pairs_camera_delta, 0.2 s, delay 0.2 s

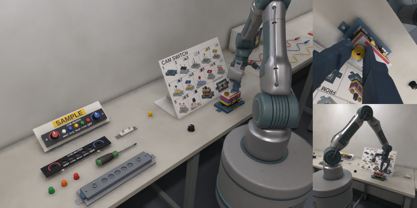R 404 -78 1566, -4 88 48, -37 43 -82, 24. Base. Camera 956, 0 -81 -59

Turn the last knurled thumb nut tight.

position x=-8 y=-4 z=+6 rotation rx=+0.1 ry=+44.6 rz=+32.5 grip=-6 | base forward=+0 left=+0 turn_left=+0.0
